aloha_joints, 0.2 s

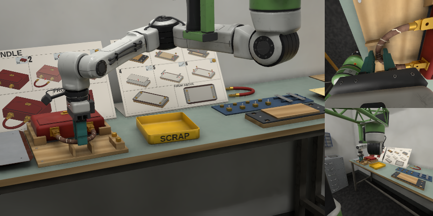R joints -18 93 -98 98 91 -81 -144, 625 485 41, 0 0 -100, 98 -18 0, 26. Torso joints 294. Base. Camera -758 1048 563, 82 -50 -28, -53 -85 -4
[-0.305, 1.618, -1.716, 1.716, 1.597, -1.420, -2.514, 0.28, 0.294, 0.000, 0.000, 0.000]

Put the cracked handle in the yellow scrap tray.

[-0.306, 1.619, -1.715, 1.715, 1.598, -1.421, -2.515, 0.14, 0.294, 0.000, 0.000, 0.000]
